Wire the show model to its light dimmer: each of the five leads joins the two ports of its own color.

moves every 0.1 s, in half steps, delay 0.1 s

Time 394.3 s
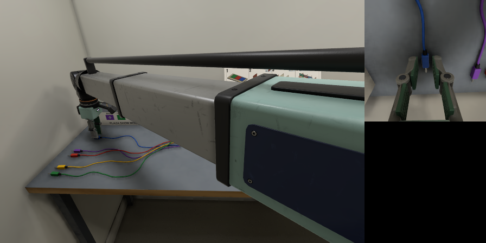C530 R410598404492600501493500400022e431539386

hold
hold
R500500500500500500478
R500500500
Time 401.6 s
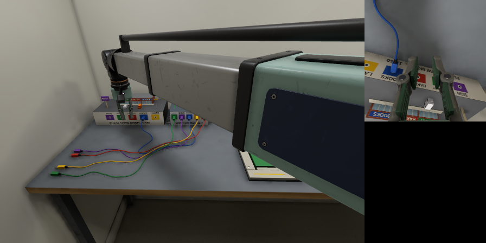C530 R442581412497600507407500464022e458523388

R440500456500452500500
R440500456500452500500
R440500456500452500500
R440500456500452500500
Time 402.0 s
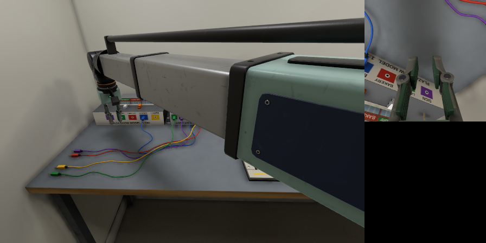C530 R431581405495600506420500440022e450523382

R438500456500452500500
R440500456500452500500
R440500454500450502500
R440502456500450502500
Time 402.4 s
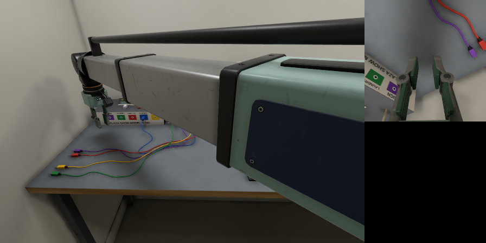C530 R421581397494600505440500420022e442523376

R440502456500452500500
R440506456500452500500
R442512456500452500500
R446522460500452500500
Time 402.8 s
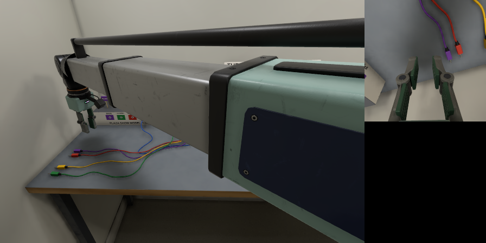C530 R411582390493600503465500406022e433524371

R452530466500456500500
R460538472500464500500
R470540476500474500500
R480536484500484500500
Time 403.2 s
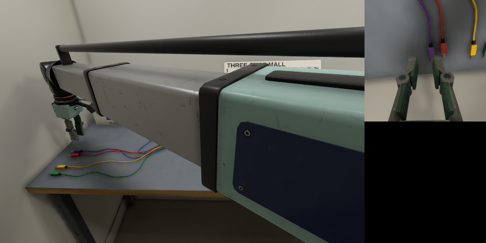C530 R403586384492600501490500401022e426528367

hold
hold
R498502498
hold
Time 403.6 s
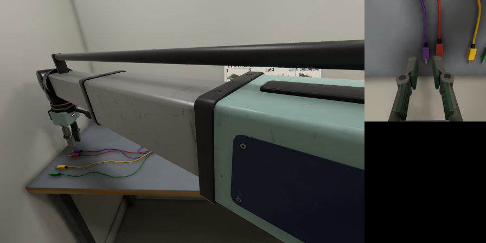C530 R400591382492600500497500400022e423532366

hold
R500514504500502500500
R502528506
R502540506
R500538504500502500500
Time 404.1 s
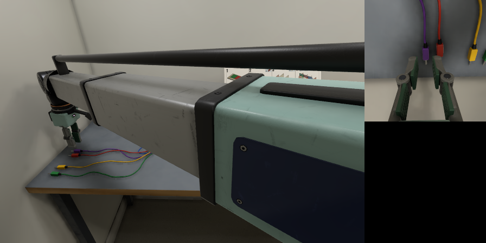C530 R400592382492600500496500400022e423533366

R500526502
hold
hold
hold
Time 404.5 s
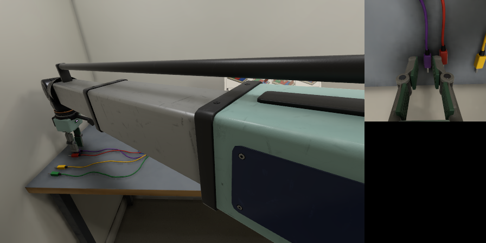C530 R400597383492600501496500400022e423538366

R500504500
R502508500
R502512500
R500514502
R500514500
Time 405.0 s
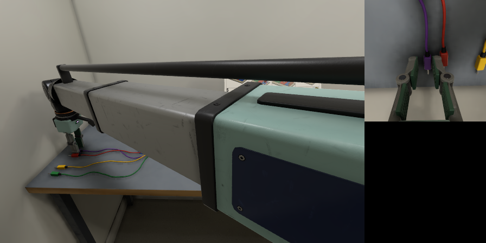C530 R400598383492600501495500400022e423539366

R500514500500500500478
R500510500
hold
hold
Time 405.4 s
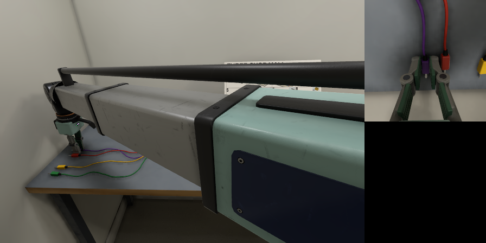C530 R400600383492600500495500400011e423541366

hold
hold
R502482508500504500500
R504462514500510500500
R506450518500524500500
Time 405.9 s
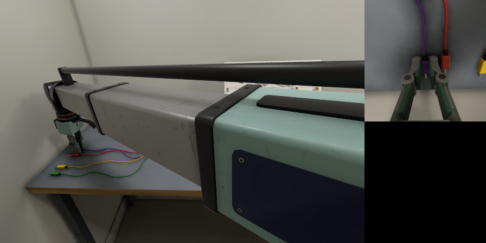C530 R400599384492600501494500400011e423540366

R506448518500536500500
R508454520500544500500
R508458524500546500500
R510462528500548500500
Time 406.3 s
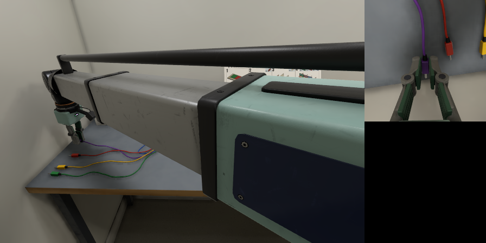C530 R402591387492600502475500403011e424533368

R510464532500548500500
R512470534500548500500
R514476538500548500500
R516484540500548500500
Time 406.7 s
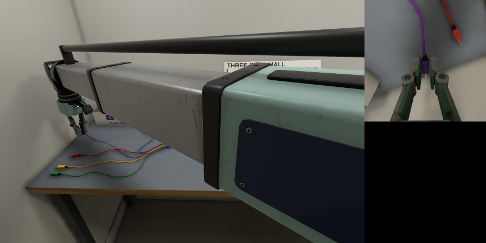C530 R403585392493600504449500414011e425527372

R516488544500548500500
R516492544500548500500
R516496546500548500500
R516498544500548500500
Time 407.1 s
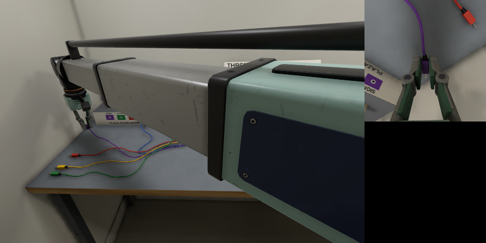C530 R406583399495600506427500431011e427525378

R516500546500548500500
R516500546500548500500
R518500546500548500500
R518502546500548500500
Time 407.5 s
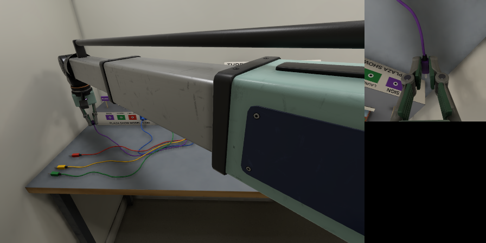C530 R409583407496600507411500454011e428525384

R516504544500548500500
R514508544500548500500
R514510542500548500500
R514516540500544500500
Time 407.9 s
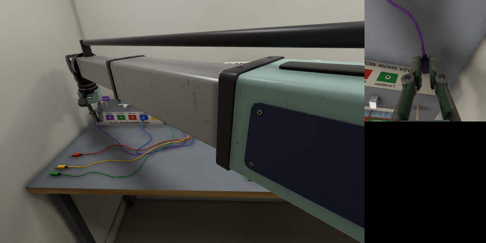C530 R412584414498600507402500481011e430526391

R512522536500540500500
R508530530502528500500
R506536522502518500500
R504528514
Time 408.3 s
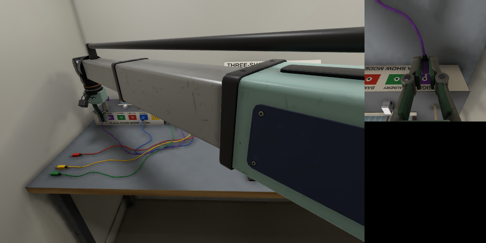C530 R414588420500600508400500502011e430529396

hold
R500506502
hold
hold
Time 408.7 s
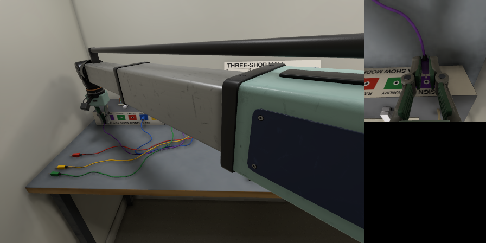C530 R414591421500600508400500504011e431532398

R498500506
R500498514
R500498520
R500500522
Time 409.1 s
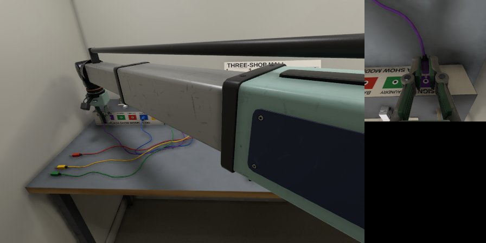C530 R414591422500600508400500504011e430532398

R500500526
R500500530
R500500538500500500500
R500500544
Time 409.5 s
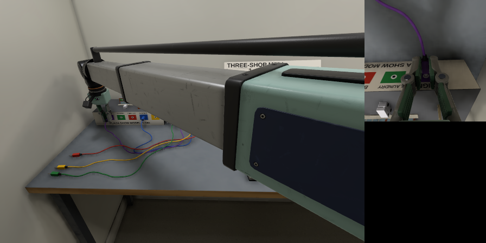C530 R414591426500600508400500504011e430532402

R500500540
R498500532
R498500510
R496500496
